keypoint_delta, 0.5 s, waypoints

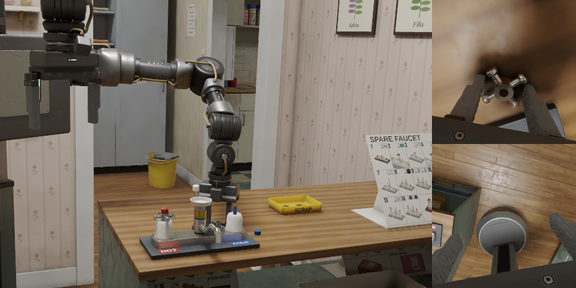R -264 153 970, 0 100 0, -65 0 -76, 110. L 27 533 1541, 0 100 0, 97 0 -25, 48. Base. Camera 550, 1 19 98, 100 -4 0

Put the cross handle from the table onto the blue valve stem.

R500500500 L499502499476499507525499494 B500500500
